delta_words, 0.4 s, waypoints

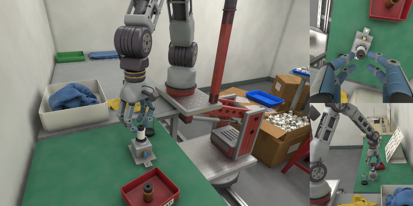R -54 317 481, 0 100 0, -71 0 -71, 28, tips 18 -22 146, 18 22 147, -18 21 146, -18 -22 146. Camera 433, 1 45 89, 100 -1 0

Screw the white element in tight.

R left 5 near 13 ccw 45 close 9t500504500i500495500m500496500r500504500
